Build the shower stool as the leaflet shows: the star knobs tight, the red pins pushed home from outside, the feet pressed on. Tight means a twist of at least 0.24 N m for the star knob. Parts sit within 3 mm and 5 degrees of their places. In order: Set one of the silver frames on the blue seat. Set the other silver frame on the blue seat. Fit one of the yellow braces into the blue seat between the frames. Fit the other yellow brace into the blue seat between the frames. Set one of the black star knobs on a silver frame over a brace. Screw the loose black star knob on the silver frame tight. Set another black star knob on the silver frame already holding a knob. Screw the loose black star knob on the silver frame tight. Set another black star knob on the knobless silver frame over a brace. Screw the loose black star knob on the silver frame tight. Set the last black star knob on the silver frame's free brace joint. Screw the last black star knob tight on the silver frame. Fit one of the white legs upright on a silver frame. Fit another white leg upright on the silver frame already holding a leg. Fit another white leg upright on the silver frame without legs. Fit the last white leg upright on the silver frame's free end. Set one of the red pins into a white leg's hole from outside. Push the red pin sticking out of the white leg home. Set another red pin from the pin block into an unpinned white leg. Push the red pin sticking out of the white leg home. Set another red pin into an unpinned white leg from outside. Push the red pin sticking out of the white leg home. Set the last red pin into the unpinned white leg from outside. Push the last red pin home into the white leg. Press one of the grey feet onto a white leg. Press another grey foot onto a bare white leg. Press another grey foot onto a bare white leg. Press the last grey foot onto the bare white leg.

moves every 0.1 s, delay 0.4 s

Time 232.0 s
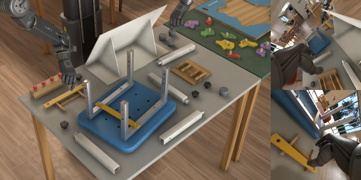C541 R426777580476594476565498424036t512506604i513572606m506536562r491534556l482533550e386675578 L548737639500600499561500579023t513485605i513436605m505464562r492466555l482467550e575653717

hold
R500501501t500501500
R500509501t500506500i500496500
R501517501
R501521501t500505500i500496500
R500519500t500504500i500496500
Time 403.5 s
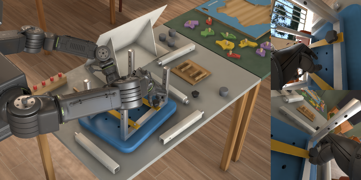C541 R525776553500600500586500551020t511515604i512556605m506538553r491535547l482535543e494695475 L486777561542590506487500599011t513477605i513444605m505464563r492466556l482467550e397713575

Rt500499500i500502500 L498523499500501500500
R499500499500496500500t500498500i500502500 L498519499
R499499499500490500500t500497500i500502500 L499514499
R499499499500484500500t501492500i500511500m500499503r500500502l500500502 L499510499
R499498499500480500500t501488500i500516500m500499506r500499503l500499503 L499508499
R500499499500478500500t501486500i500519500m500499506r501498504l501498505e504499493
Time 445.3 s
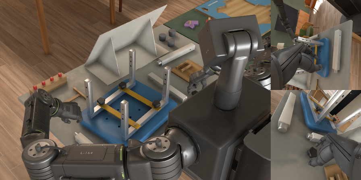C541 R571790585500600500401500486031t513509604i512569605m506536562r492534555l482532550e628701543 L446752499494591542401500487011t512477605i513444605m505464562r492466555l482467550e443698410

Rt500504500i500494500
Rt500504500i500494500
Ri501496499
Rt500509498i501491497m500500498r500500498l500501499
Rt501515497i502486496m500500497l500500498
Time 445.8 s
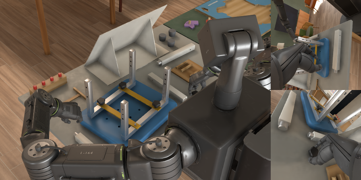C541 R571791585500600500401500486021t513515604i512560606m506536562r492534555l482532550e627702543 L446752499494591542401500487011t512477605i513444605m505464562r492466555l482467550e443698410

Rt501516497i502486496r500500497
R500494499t501516497i502485496m500500497l501500498 L506501500499498499500
R500484498r500500498l501501498 L516504503497494498500
R496473491500497500500m500500497r500500498 L527508507495489497500
R490466480500493500500r500500498l500500498 L537511510492484496500
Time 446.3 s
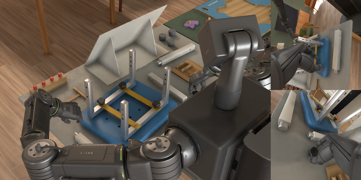C541 R571791585500600500401500486019t513516604i512558605m506536560r492534554l482533549e627702543 L446752499494591542401500487011t512477605i513444605m505464562r492466555l482467550e443698410

R483464467500488500500 L541513514491481495500
R477467456500485500500m500500497r500500498l500500498 L542515517490480494500
R473470450500482501500 L538515521490479494500e504499525
R471473446500481501500 L533515525490479494500e506499532
R469474445499480500500m500501499r500501498l500501499 L526515529490479494500e508497535
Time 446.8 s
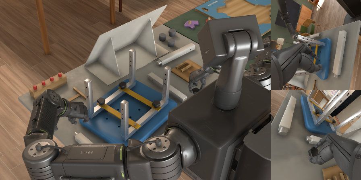C541 R570784583500600500401500483018t513516605i512558605m506536556r492534551l483533546e631698542 L453754501493593536403501476011t512477605i513444605m505464562r492466555l482467550e443699411

R468475445499480500500 L520515534491479494500
R464477447499479500500 L513516540491479494500
R460480450499478500500 L505516545491479494500
R454484454499477500500 L500519546491480494500
R449489458499477500500e452503521 L498523543491482495500
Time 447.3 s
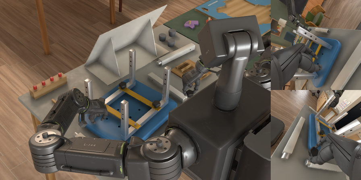C541 R559772563500600501409500459018t513516605i512558605m506537553r492534549l482534544e635693540 L468761511492598519415503448011t512477605i513444605m505464562r492466555l482467550e445699421

R445494462500478500500e443504521 L498526533493486496500
R442497467500478501500e434504519 L499525519
R440501470500479501500 L499520507
R438502473500479501500 L499512500
R440505475500480500500
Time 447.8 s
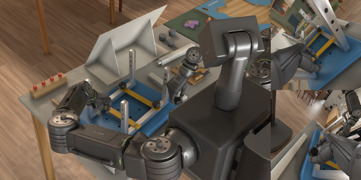C541 R542764543500600500426500433019t513516605i512558605m506537553r492534548l482534543e625693546 L471769529498600503434501425011t512477605i513444605m505464562r492466555l482467550e454703441

R444506478500481500500
R454510482500484501500
R465514486500488501500
R478517490501492501500e467513491
R489519494e480511493
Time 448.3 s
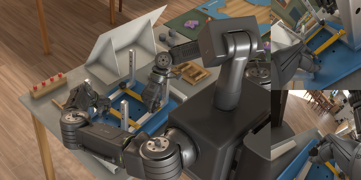C541 R517765530500600500451500413019t513516605i512558605m506537553r492534548l482534543e596697551 L471777534500600500439500421011t512477605i513444605m505464562r492466555l482467550e460708447

R496516498e490507496
hold
L501499499
hold
hold
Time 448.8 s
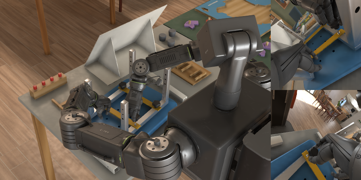C541 R502771525500600500467500406019t513516605i512558605m506537553r492534548l482534543e577702548 L471777534500600500439500421011t512477605i513444605m505464562r492466555l482467550e460708447

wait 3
R501500499
hold
hold
R501499499
hold
hold
R501500499
R501502500
R501504500
R501504500
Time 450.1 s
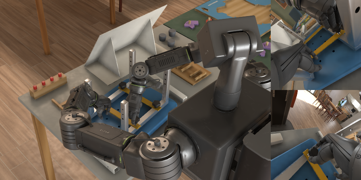C541 R502774525500600501467500406019t513516605i512558605m506537553r492534548l482534543e576703547 L471777534500600500439500421011t512477605i513444605m505464562r492466555l482467550e460708447

R500503499
R500503499
hold
R501501499
hold
hold
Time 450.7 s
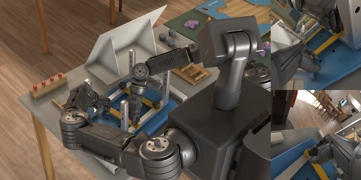C541 R503775525500600500467500406019t513516605i512558605m506537553r492534548l482534543e576704547 L471777534500600500439500421011t512477605i513444605m505464562r492466555l482467550e460708447

R501500499500503500500
R500500499500507500500
R500501499500513500500
R500501499500518500500
R501500499500521500500
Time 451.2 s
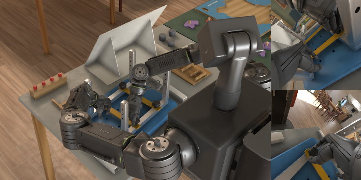C541 R502776525500600501467500406019t513516605i512558605m506537553r492534548l482534543e576705547 L471777534500600500439500421011t512477605i513444605m505464562r492466555l482467550e460708447

R501500499500523500500
R501500499500524500500
R500500499500524501500
R500501499500523501500
R500500499499523501500
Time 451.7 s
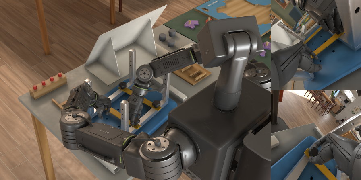C541 R502776525500600501450501413019t512516604i512558605m506537553r492534548l482534543e580704548 L471777534500600500439500421011t512477605i513444605m505464562r492466555l482467550e460708447

R501500499499521500500
R500500499500517500500
R501500499500512500500
hold
hold
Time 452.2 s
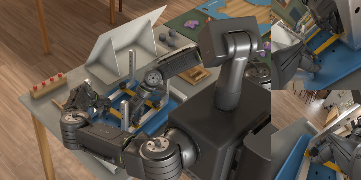C541 R502776525500600501424500435019t511517604i512558605m506537553r492534548l482534543e585701550 L471777534500600500439500421011t512477605i513444605m505464562r492466555l482467550e460708447

Rt504516496r500501499l500501500
hold
hold
Rt502508499i501492499 L501507499
Rt499500500i500499500r500499500l500499500 L501515499
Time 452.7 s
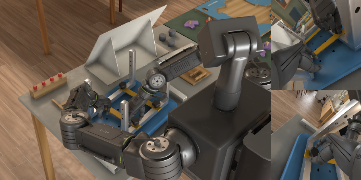C541 R502776525500600500414500449019t511517604i512558605m506537553r492534547l482534543e586699550 L471777534500600500439500421011t512477605i513444605m505464562r492466555l482467550e460708447

Rt499499500i500501500 L501522499
R500500499500499500500t500498500i500501500 L501522499
R500500499500495500500t500498500i500501500 L501519498
R500499499500490500500t500497500i500502500 L501514499
R500499499500484500500t501492500i501510499m500499503r500500503l501499503 L501510499
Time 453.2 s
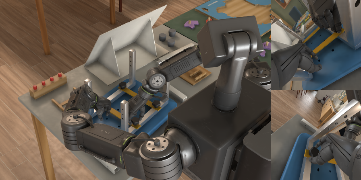C541 R502776525500600500414500449019t511516604i512559606m506537553r492535547l482535543e586699550 L471779534500600500439500421011t512477605i513444605m505464562r492466555l482467550e461709448

R500499499500480500500t501488500i500514500m500500505r500499503 L500508499
R500500499500478500500t501485500i500517500m500500505r500500506l501499505
R499500499500477500500t501490500m499500505r500500504
R499500500500477500500m499500504r500499503l500500503e486507496
R499500500500477500500m500500503r500500502
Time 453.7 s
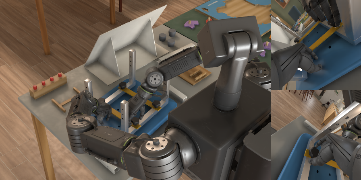C541 R503776525500600500421500439029t511510604i512566605m506537555r492534549l482534544e586700550 L471787534500600500439500421011t513477605i513445605m505464562r492466555l482467550e464714449

R499500500500477500500m500500502l500500501 Li499499500
R500500500500478500500r500500501l500500501
R501500503500481500500r500500501 Lt499499500
R502500506500485500500
R503500509500491500500 Li499499501
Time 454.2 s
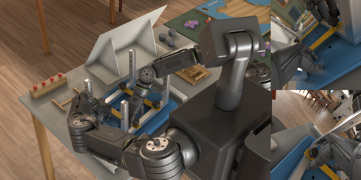C541 R503776525500600500446500416049t512498604i512580605m505537561r492533554l482533549e582704548 L471787534500600500439500421011t513478605i513445605m505464562r492466555l482467550e465715450

R504500511 Lt499499500
R503499508
R502499505 Lt499498500
hold
hold
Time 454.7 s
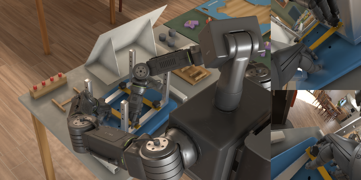C541 R503776527499600500467500406049t512498604i512580605m505537562r492534555l482533550e577707547 L471787534500600500439500421011t513478604i513445605m505464562r492466555l482467550e465715450

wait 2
Li499498500
R499501500 Lt499497499
R499501501 Li499497500
hold
Lt499497500
R499500500
Li500498501
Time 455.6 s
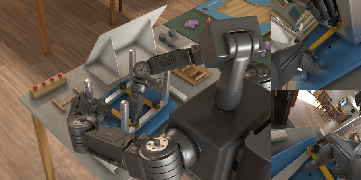C541 R504776529500600500467500406049t512498604i512580605m505537562r492534555l482533550e578707547 L471787534500600500439500421011t513477605i512445605m505464562r492466555l482467550e465715450

hold
R500500500
R502500504
R502499508500500499500 Li499498501
R496499514e491497499
R489499519
R491500524i500497500
R500500526i500494501
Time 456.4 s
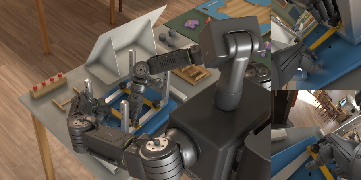C541 R504776529500600500467500406049t512498604i512580605m505537562r492534555l482533550e577707547 L471787534500600500439500421011t513477605i513444605m505464562r492466555l482467550e465715450

R514501521i501491502
R524501513i502491502 Lt498498499
R528501499i504491502
R528502485
R515501477i504501501
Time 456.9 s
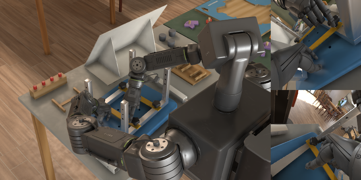C541 R501776536500600500467500406051t512498604i511586603m505537562r492534555l482533550e574706546 L471786534501600501439501421010t513477605i513444606m505464562r492466555l482467550e465715450

R500500474i502503500e501496501 Li499496500
R485500480i500504500 Lt500498500i499495500
R476500488i498504499
R473500502i498507499 Lt500500501i499495501
R474500514 Lt501501501
